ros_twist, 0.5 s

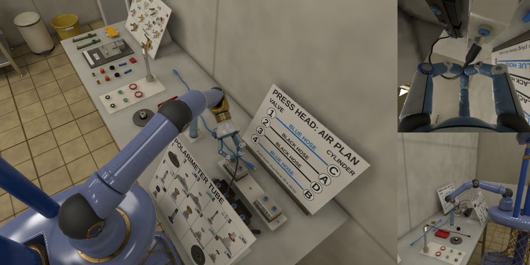R 577 29 145, -14 -87 -47, 96 -23 15, 5, tips 0 -11 132, 7 6 132, -9 6 132. Base. Camera 201 -321 982, 30 51 -81, 86 -50 0

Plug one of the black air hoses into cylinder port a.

twist: {linear: {x: 0.000, y: -0.004, z: -0.008}, angular: {x: 0.00, y: 0.00, z: 0.00}}
gripper: {position: 0.000}
thumb: {thumb_x: 0.000, thumb_y: 0.000, thumb_z: 0.000}
index: {index_x: 0.000, index_y: 0.000, index_z: 0.000}
middle: {middle_x: 0.000, middle_y: 0.000, middle_z: 0.000}
cmd_vel: {linear: {x: 0.000, y: 0.000}, angular: {z: 0.000}}
